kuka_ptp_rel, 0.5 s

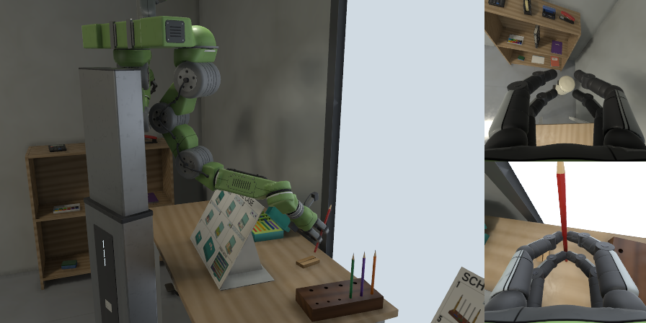R joints 71 -42 64 63 67 -80 41, 353 -487 912, 71 -9 -70, -17 -98 -4, 2, tips 18 -9 146, 18 9 146, -18 7 146, -18 -4 146. L joints 54 -1 72 83 128 136 -121, 379 621 1322, 42 61 -67, 90 -35 25, 25, tips 18 21 147, 18 -20 147, -18 -20 147, -18 20 147. Torso joints 833. Base. Camera -743 -1280 1489, 66 71 -24, 73 -68 0

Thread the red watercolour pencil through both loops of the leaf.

R: PTP_REL {A1 -16.52, A2 3.02, A3 4.58, A4 -5.90, A5 -5.41, A6 -10.92, A7 13.52}
R: GRIP(0.0)
L: GRIP(25.1)
